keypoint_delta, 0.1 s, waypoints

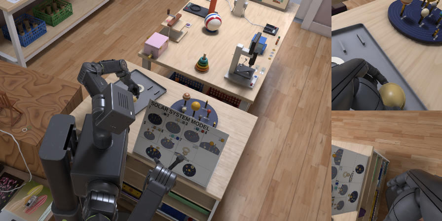R 87 985 613, -27 47 84, 53 80 -28, 81, tips 13 -10 103, 18 89 104, 3 90 105, -11 90 102, -24 88 86. L -50 1379 1323, 4 68 -73, -75 -46 -47, 22, tips 12 -14 104, 13 -60 105, 6 -37 54, -8 -34 48, -18 -34 44. Base. Camera 1444, 7 74 67, 100 -10 0

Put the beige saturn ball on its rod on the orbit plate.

R499499500503503500503502497t500500500i500500500m500500500r500500500l500500500 L550456507510506506489493492t500487498i501513497m500500499r499499499l500500500 B500500500
